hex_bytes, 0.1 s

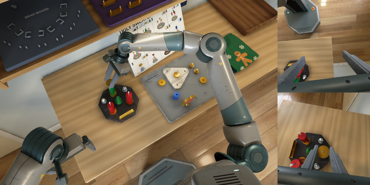R -158 892 474, -39 89 -24, -53 0 85, 38. L -233 742 87, 0 100 0, -84 0 -55, 128. Base. Camera 1054, -1 91 42, 100 1 0

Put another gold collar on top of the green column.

800800800800800800FFF800800800800800800000800800800
